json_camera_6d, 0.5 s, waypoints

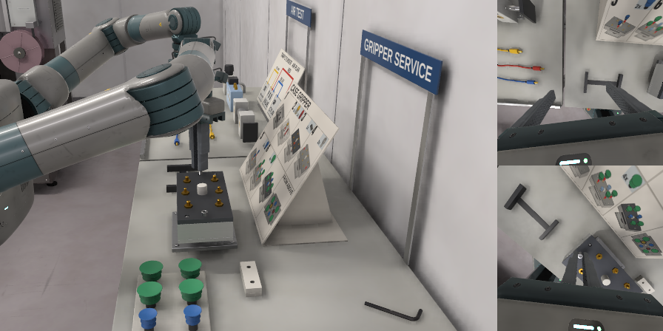R -116 -4 1218, -2 92 38, 71 28 -64, 12. L -175 -145 1458, -2 92 38, 34 36 -87, 127. Base. Camera 584, 1 -92 -38
{"right": {"position": [-0.116, -0.004, 1.218], "rotation": [0.700, -0.262, 0.665, 0.714, 0.278, -0.642], "gripper": 0.012}, "left": {"position": [-0.175, -0.145, 1.458], "rotation": [0.939, -0.116, 0.323, 0.342, 0.364, -0.866], "gripper": 0.127}, "base": [0.000, 0.000, 0.000]}

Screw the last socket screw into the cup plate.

{"right": {"position": [-0.116, -0.002, 1.219], "rotation": [0.700, -0.266, 0.663, 0.714, 0.277, -0.643], "gripper": 0.000}, "left": {"position": [-0.175, -0.145, 1.458], "rotation": [0.939, -0.116, 0.322, 0.342, 0.364, -0.866], "gripper": 0.127}, "base": [0.000, 0.000, 0.000]}
